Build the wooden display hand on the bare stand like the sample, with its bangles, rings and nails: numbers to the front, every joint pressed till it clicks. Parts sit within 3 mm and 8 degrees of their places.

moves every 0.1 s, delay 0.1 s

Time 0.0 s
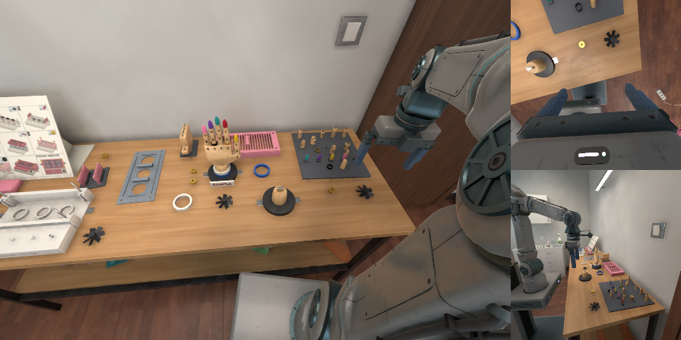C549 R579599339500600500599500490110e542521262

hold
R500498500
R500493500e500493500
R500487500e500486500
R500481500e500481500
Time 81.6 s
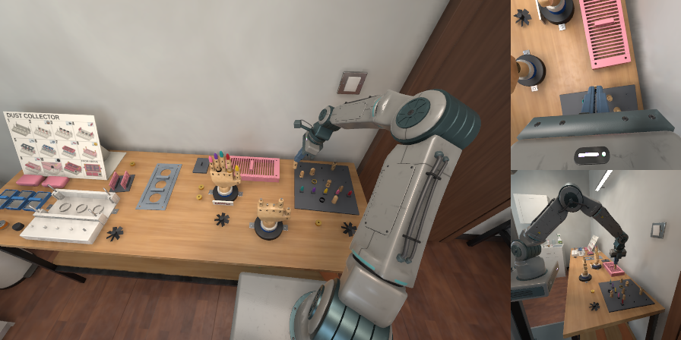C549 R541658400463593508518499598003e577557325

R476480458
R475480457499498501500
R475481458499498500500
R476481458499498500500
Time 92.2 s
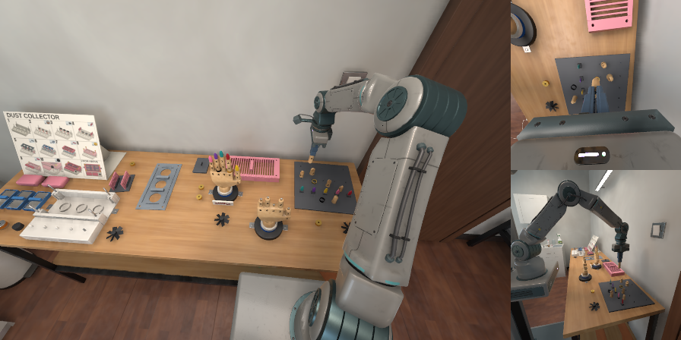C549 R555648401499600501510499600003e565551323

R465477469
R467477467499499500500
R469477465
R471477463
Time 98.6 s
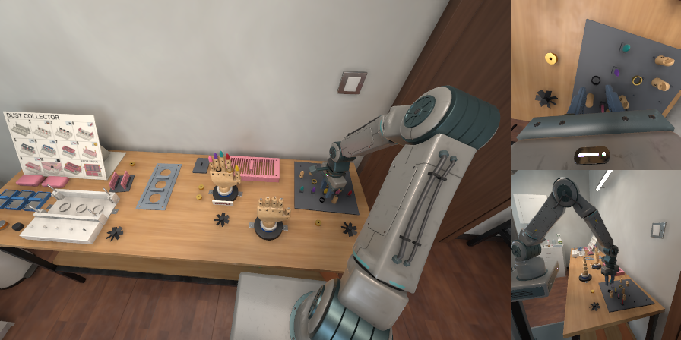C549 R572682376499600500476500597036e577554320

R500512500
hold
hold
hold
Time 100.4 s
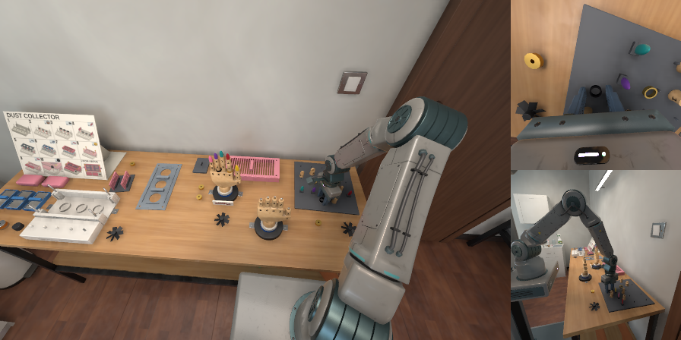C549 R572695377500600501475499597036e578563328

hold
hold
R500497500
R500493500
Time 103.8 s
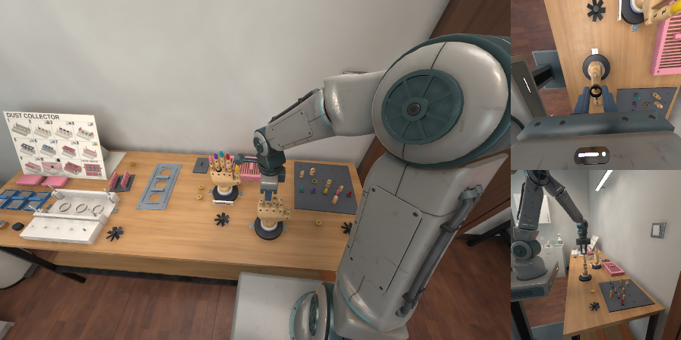C549 R509643346501600500507500600022e541526289

hold
hold
hold
R500506500
R500512500
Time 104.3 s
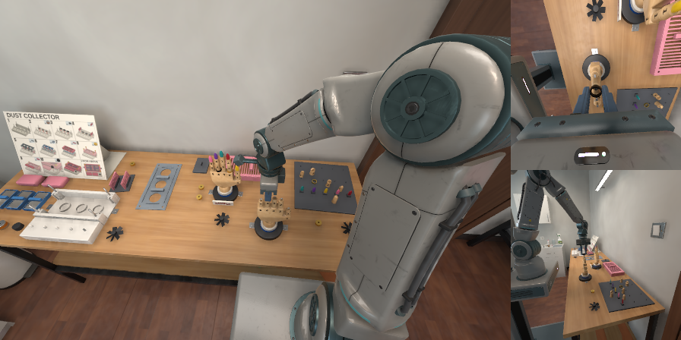C549 R509643346501600500507500600022e541526290

R500512500500501500500
R500508500
R500504500
hold
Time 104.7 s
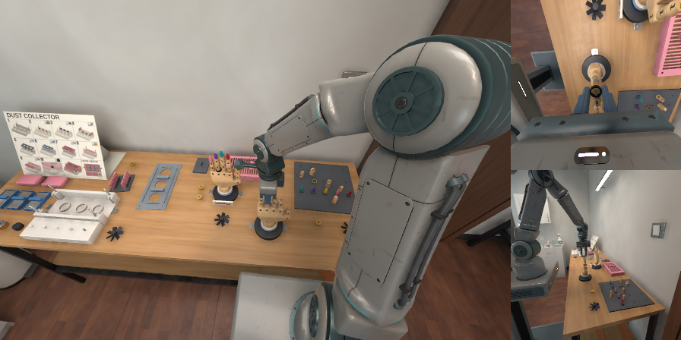C549 R509648346501600500508500600022e542527293

hold
hold
R501510500
R501520500
R500520500
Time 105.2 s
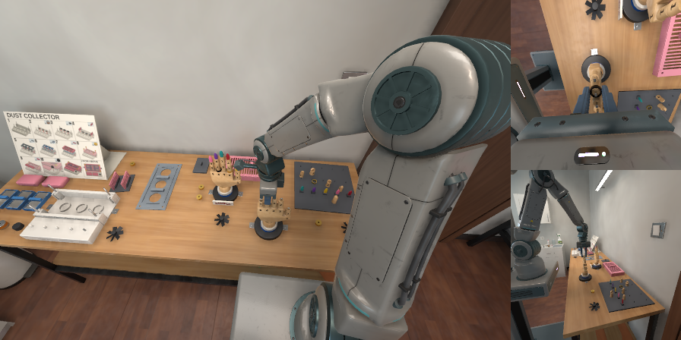C549 R509650346501600500508500600022e542528295

R500515499
R500510499
R500507500
hold
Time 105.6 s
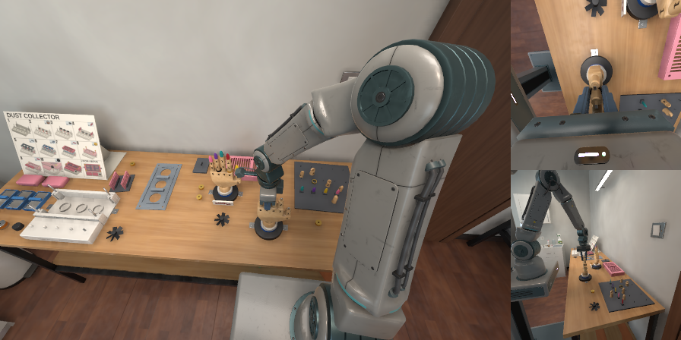C549 R509657346501600500508500600022e541530301

R500501500
hold
hold
R500500500500500500514
hold
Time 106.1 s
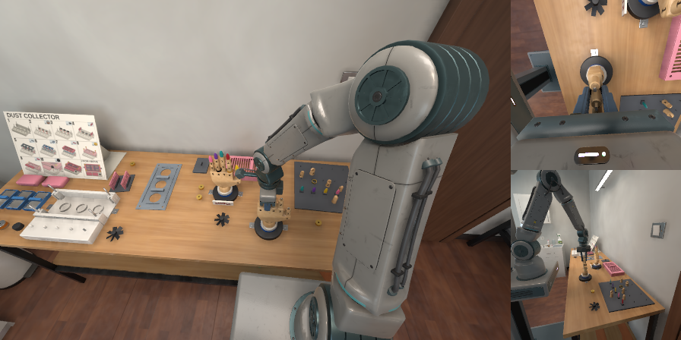C549 R509658346501600500508500600022e541531301

hold
hold
R500495500
R500487500
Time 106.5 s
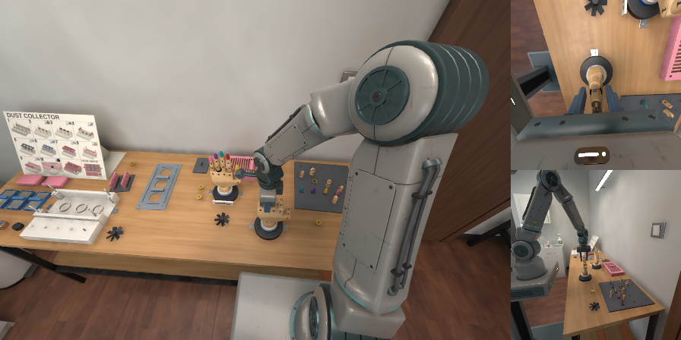C549 R509658346501600500508500600036e541531301

R501475500
R501463501
R506460506
R515464515500501500500
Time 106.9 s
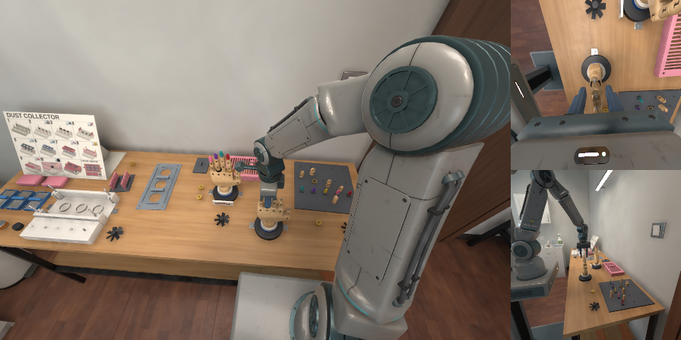C549 R509647346501600500508500600036e542527293

R525479524500504500500
R532500530500507500500
R535517532500508500500
R534525531500510500500
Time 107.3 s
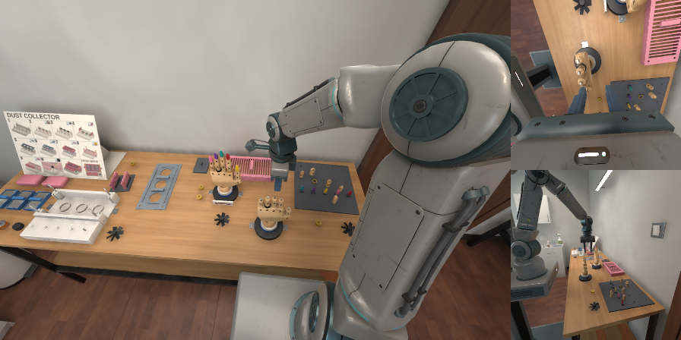C549 R519638356501600500514500599036e545526291

R533527530500511500500
R532527530501511500500
R532527530501512500500
R532527530501512500500
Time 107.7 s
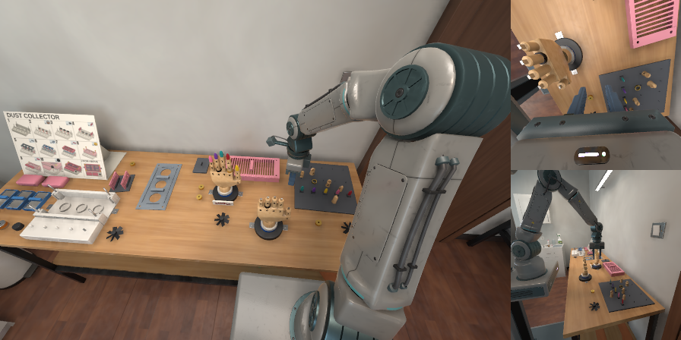C549 R534650369501600500529500596036e552533305

R532527530500511500500
R532527531500511500500
R533528530501512500500
R532528530501512500500
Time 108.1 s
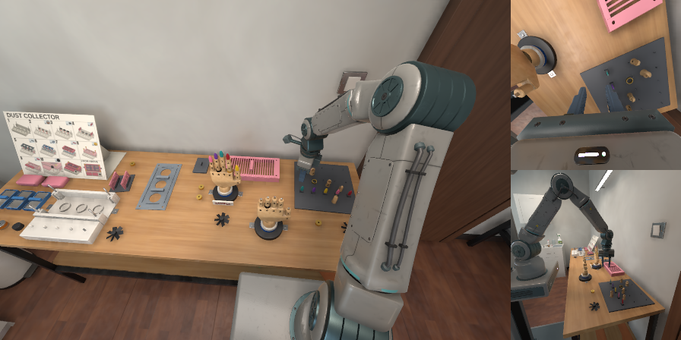C549 R548662383500600499545500589036e558544318

R531528529501511500500
R530530529501511500500
R527530525501511500500
R521529519501510500500
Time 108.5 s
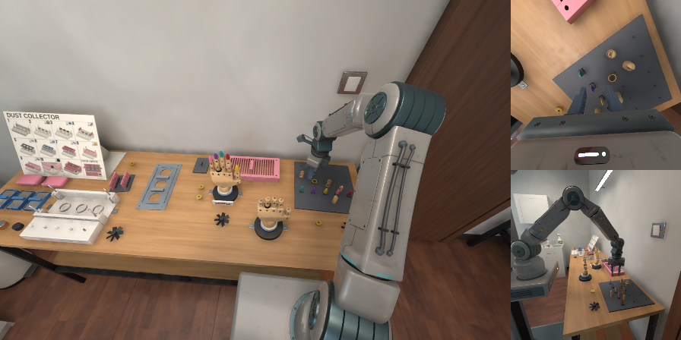C549 R561674395500600500560500580036e564557330

R513525513501508500500
R507519507500506500500
R503511503
hold
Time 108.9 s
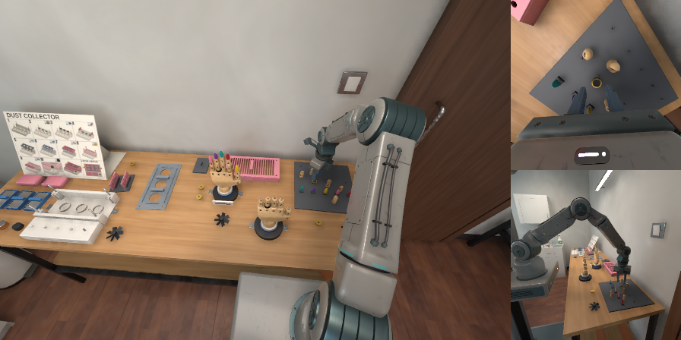C549 R568685402499600500570500571036e567567336

R500500500501500500500
hold
hold
hold
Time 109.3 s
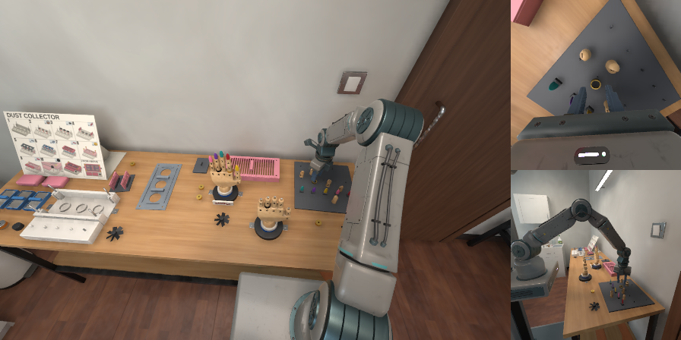C549 R568687402499600501571500571036e567568337

R500509500
R500518500
R500518500
R499513500
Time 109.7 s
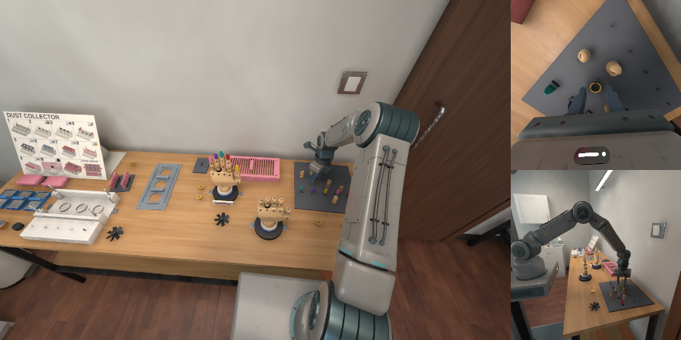C549 R568692402499600501571500571036e567570338

R499509499
R500507500
R500503500
hold
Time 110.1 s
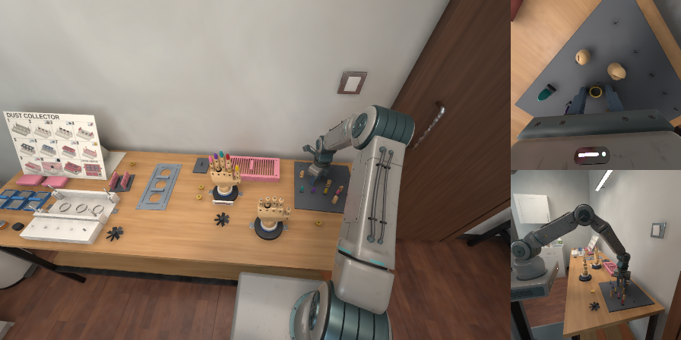C549 R568695402499600501571500571036e567573340

hold
hold
R500500500500500500464
hold
hold
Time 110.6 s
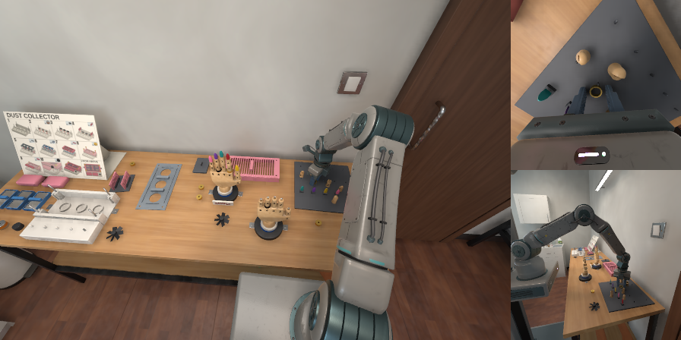C549 R568695402499600501571500571025e567573340

hold
R500499500
R500495500
R500490500
R500488500
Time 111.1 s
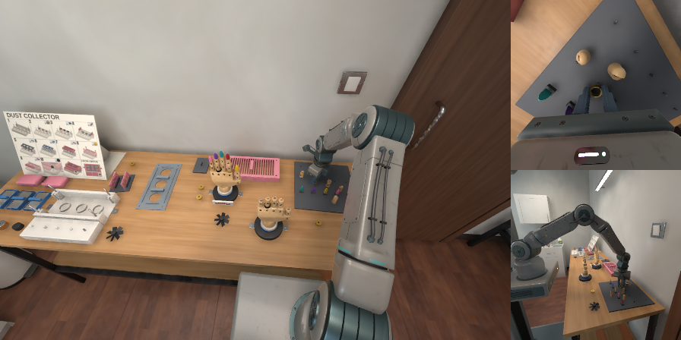C549 R568694402499600501571500571022e567573339

R500490500
R500494500
hold
hold
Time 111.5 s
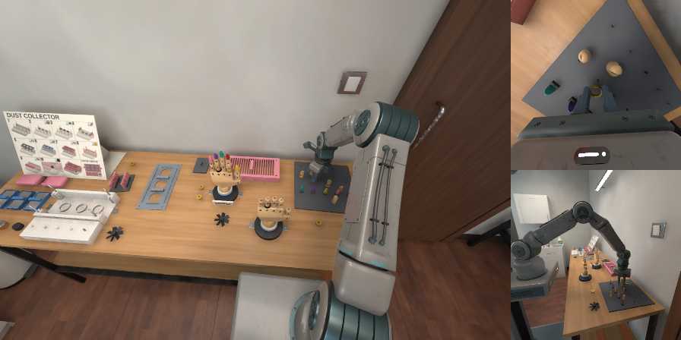C549 R568690402499600501571500571022e567570338

hold
hold
R499491498500499499500
R496481495500498499500
R490473488500495500500
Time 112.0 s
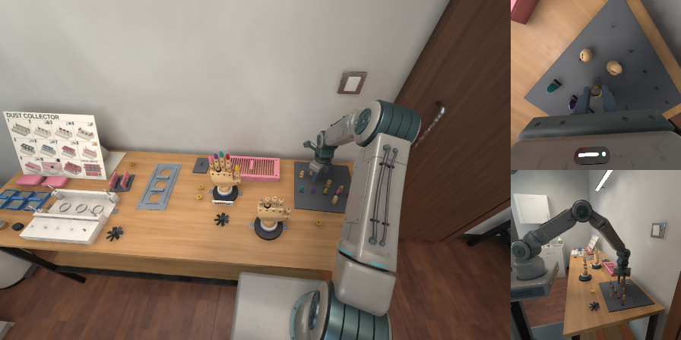C549 R568688401500600501570499572022e567569337

R484469481499493500500
R479467475499491500500
R474468470500489500500
R473471467500488500500
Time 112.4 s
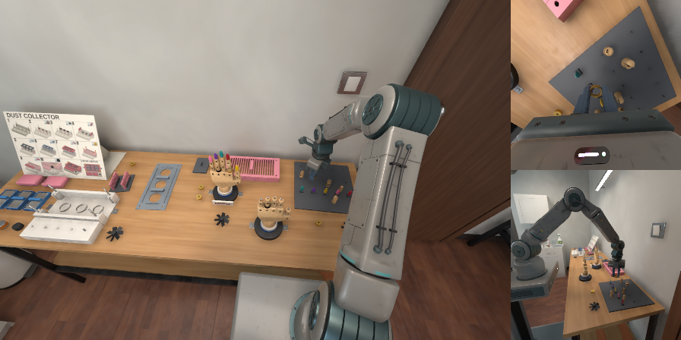C549 R560674392500600501561499579022e564557330

R472473466499488500500
R471474467499489499500
R471473467499489499500
R471473466499489500500
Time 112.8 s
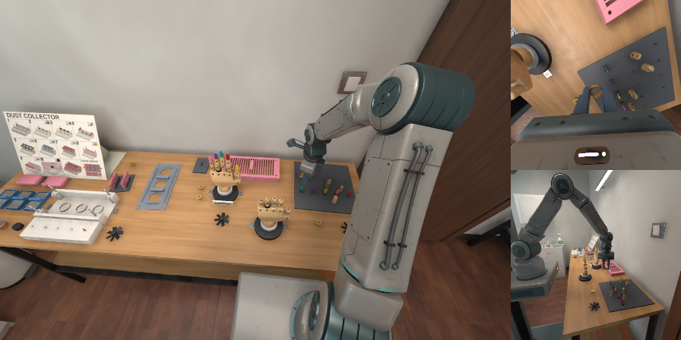C549 R548662378501600501546498589022e558543317

R472473466499488500500
R472474467500488500500
R471474466500489500500
R471474466499489500500
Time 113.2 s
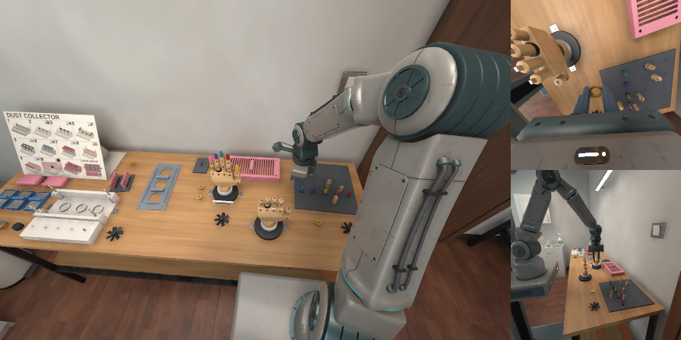C549 R535651363502600501530498595022e551532303

R471476467499489500500
R474484470499490500500
R478492474500491500500
R486502483500493500500
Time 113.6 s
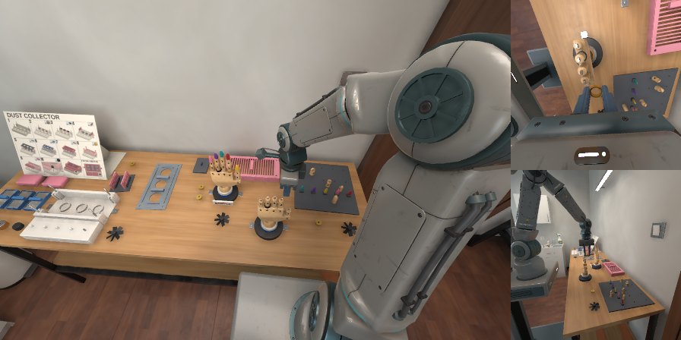C549 R523642349502600501514499599022e545525288

R493508492500495500500
R497507498
hold
R500500500500500500500
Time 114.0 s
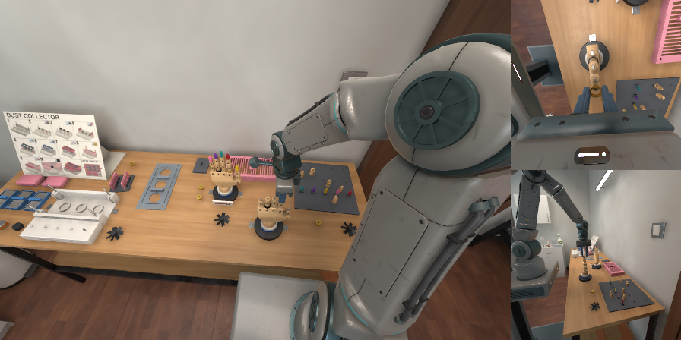C549 R520644345502600501508499600022e543525285

hold
hold
hold
R500506500
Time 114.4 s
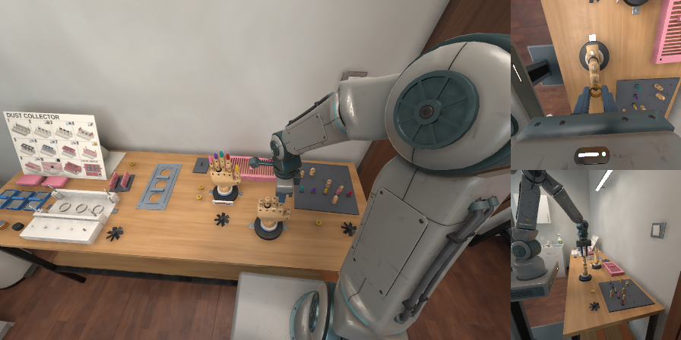C549 R520644346502600501508499600022e543525286

R500513500
R500513500
R500509499
R500504499
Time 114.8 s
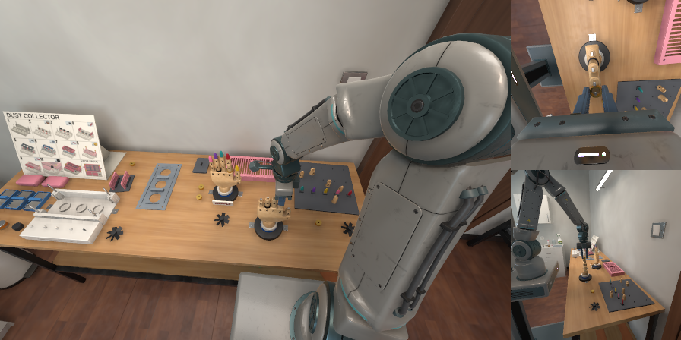C549 R520649346502600501508499600022e543526289

hold
hold
R500509500
R500518500
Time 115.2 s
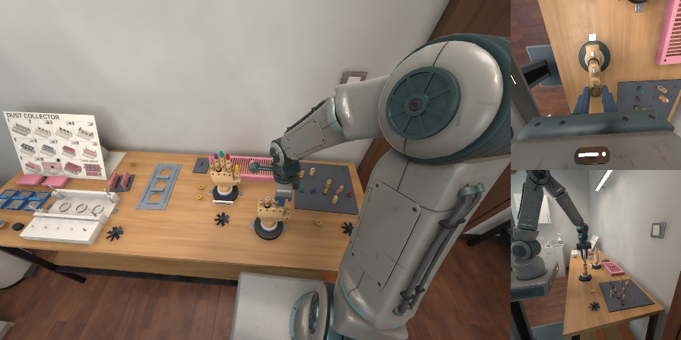C549 R520650346502600501508498600022e544526290

R500519500
R500514500
R500509499
R500506500
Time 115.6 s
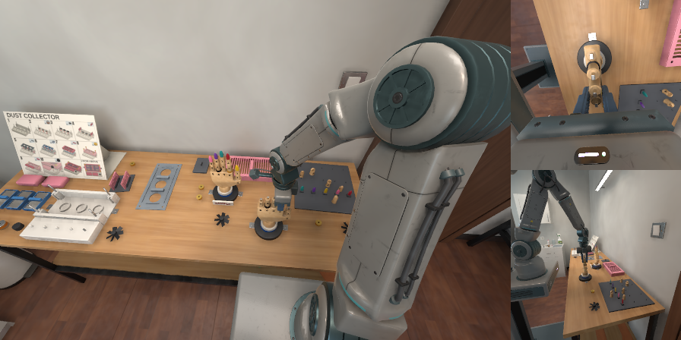C549 R520657346502600501508499600022e544529296

R500503500
R500502500
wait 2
R500502500500500500511
hold
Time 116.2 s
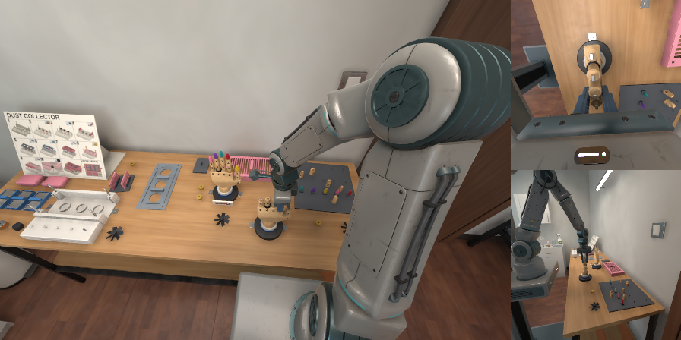C549 R520658346502600501508499600022e544529298

hold
hold
R500494500
R500486500
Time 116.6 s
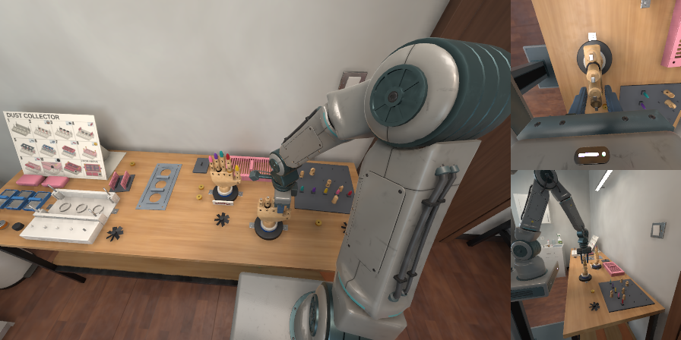C549 R520658345502600501508499600033e544529298

R500475500
R501463501
R505459508
R512463518500499500500
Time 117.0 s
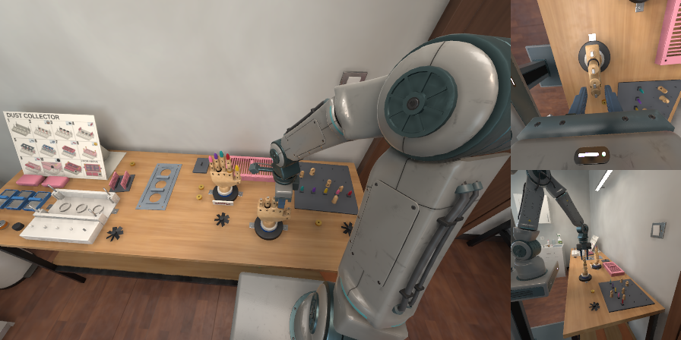C549 R520648346502600501508498600033e544526289

R520478530500498500500
R526498538500496500500
R527514540499495500500
R527522540500494500500
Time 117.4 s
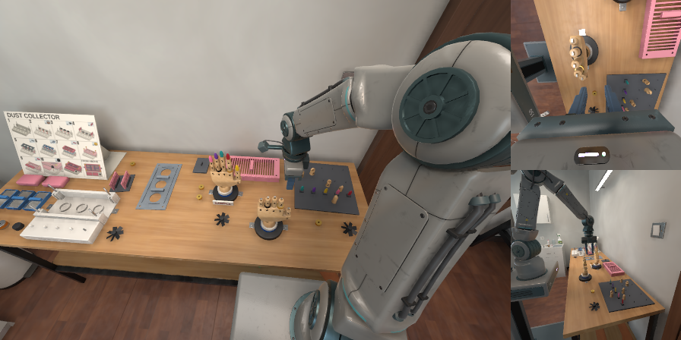C549 R528638357502600502505498600033e546526289

R526525539500493500500e524522540
R526525538500493501500
R526526539500494501500
R526525539501494500500
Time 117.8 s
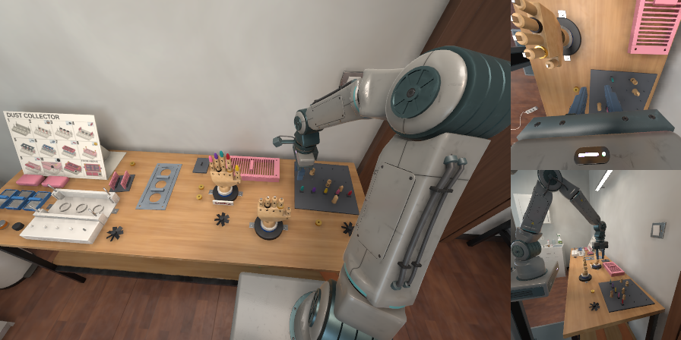C549 R540648374501600501495500600033e556535307

R525525538501493500500
R526525538501493500500
R526526538500493500500
R525526538500493500500
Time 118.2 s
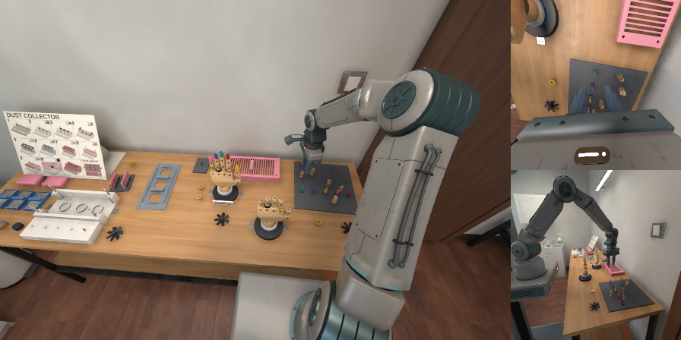C549 R551659391501600501485499599033e565548321

R525527538501493500500
R525528537501494501500
R521529532500494501500
R516528525500494500500
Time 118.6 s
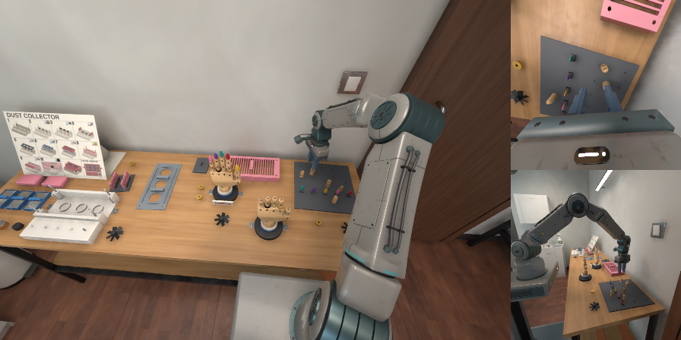C549 R562671408500600501475499597033e571565333

R510524517501495500500
R505518509501496500500
R502512504
hold
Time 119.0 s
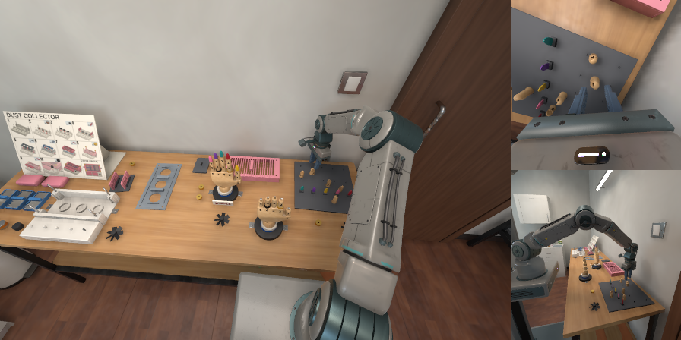C549 R567681415499600500468499595033e574578340

hold
hold
hold
hold
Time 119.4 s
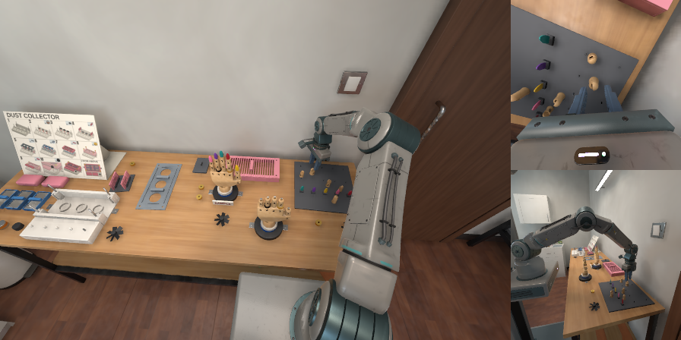C549 R567683416499600501468499595033e574579340

R500507500500500500492
R500514500
R500515500
R500510500
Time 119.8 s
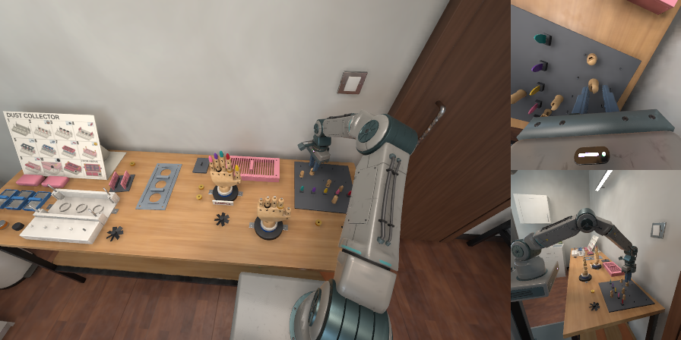C549 R567687416499600501468499595025e574580341

R500505499
hold
hold
hold
R500500500500500500475
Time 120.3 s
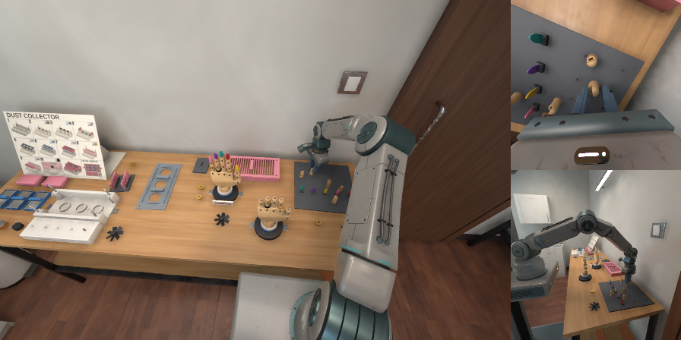C549 R567689416499600501468499595025e574582342

hold
hold
hold
R500497500
R500493500
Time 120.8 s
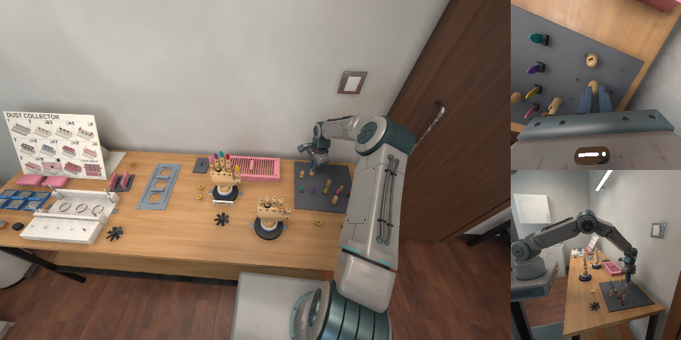C549 R567689416499600501468499595011e574582342

R500489500
R500488500
R500491500
R500496500
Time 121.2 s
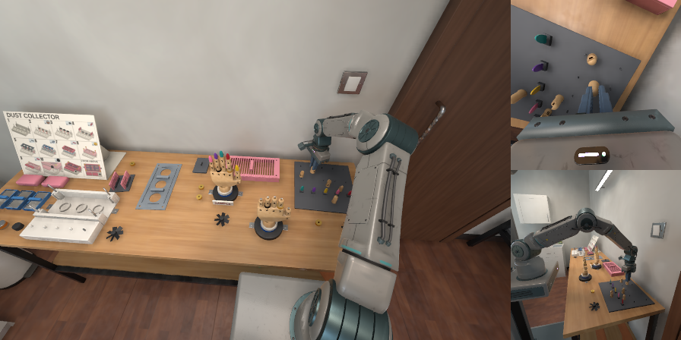C549 R567685416499600501468499595011e574579341

R500499500
hold
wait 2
R499491498
R497482494500501500500
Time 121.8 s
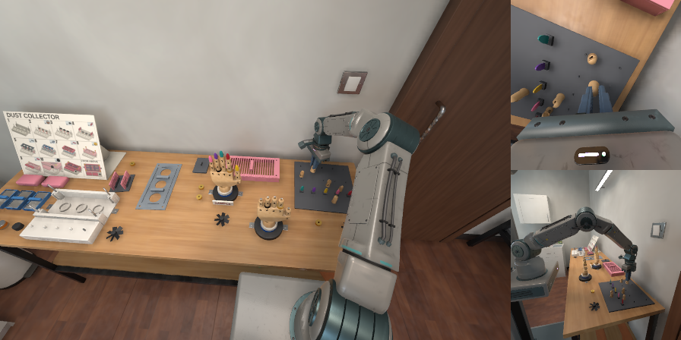C549 R567683416499600501468499595011e574579340

R492474485500503500500
R486472475500505500500
R481472467500506500500
R478475461499506501500
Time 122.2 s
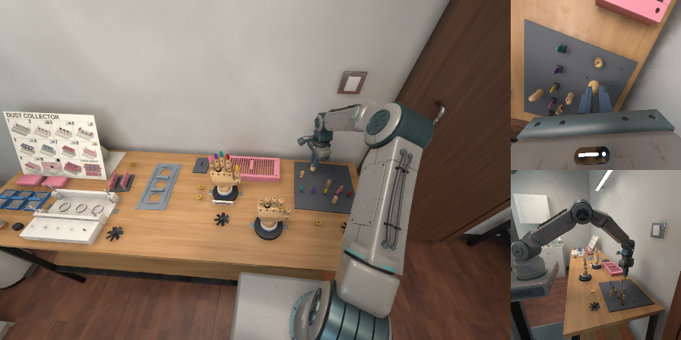C549 R564674409500600501472499596011e572568335

R477478459499507501500
R477480458499507500500
R477480458499507500500
R477480458499507501500
